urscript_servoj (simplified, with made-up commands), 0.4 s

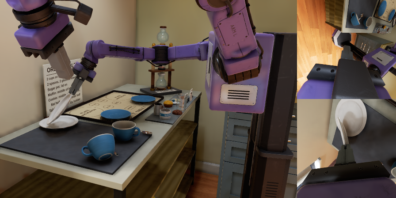R joints 79 21 106 69 -91 -81 -47, 696 -59 183, 46 23 -86, -77 -38 -51, 4. L joints 161 46 -5 66 32 -124 10, 459 481 368, -7 -53 -84, -22 -82 53, 0. Torso joints 738. Base. Camera 200 1000 464, 15 -95 -26, -99 -16 2
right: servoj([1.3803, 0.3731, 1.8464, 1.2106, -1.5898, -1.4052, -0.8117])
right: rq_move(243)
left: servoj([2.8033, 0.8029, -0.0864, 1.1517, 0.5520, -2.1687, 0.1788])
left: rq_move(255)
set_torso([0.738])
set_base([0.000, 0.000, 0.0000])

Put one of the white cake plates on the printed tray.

right: servoj([1.3112, 0.6393, 1.9599, 1.2827, -1.4440, -1.3951, -1.1721])
right: rq_move(255)
left: servoj([2.8101, 0.8042, -0.0897, 1.1560, 0.5488, -2.1670, 0.1778])
left: rq_move(254)
set_base([0.000, 0.000, 0.0002])
